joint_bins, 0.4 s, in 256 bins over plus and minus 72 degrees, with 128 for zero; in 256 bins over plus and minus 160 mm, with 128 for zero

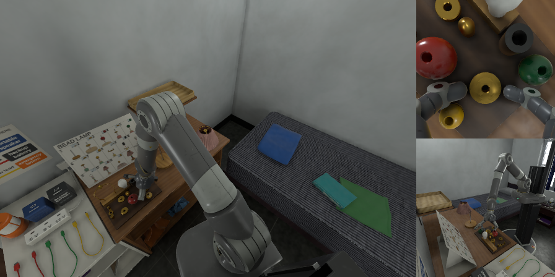R joints -16 48 11 112 26 8 16, 546 284 784, 16 28 -95, 92 -40 4, 52, tips 0 -39 161, 30 124 158, 0 36 163, -30 124 158. Torso joints 779. Base. Camera 12 122 1649, 62 -29 -73, -43 -90 0

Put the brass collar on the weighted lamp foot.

128 129 128 128 128 128 128 87 128 128 128 128 128 128 128 128 128 128 128 128 128 128 128 128
